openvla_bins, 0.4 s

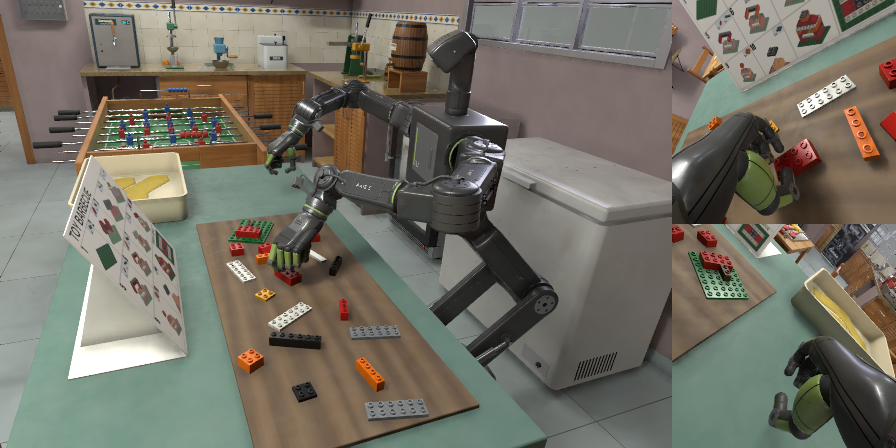R -176 -159 1515, -4 91 42, -86 18 -48, 13, tips 17 27 107, 17 67 108, 6 43 74, -10 40 67, -22 39 60. L -104 105 1072, -3 90 43, 75 -26 61, 11, tips 17 -28 106, 18 -65 108, 6 -43 74, -10 -41 66, -22 -39 59. Base. Camera 581, 4 -91 -42

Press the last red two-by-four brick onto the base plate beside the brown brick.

128 128 128 128 128 128 33 128 128 128 128 128 128 128 128 128 128 128 128 128 128 128 124 129 131 127 126 129 31 128 128 128 128 128 128 128 128 128 128 128 128 128 128 128 128 128 128
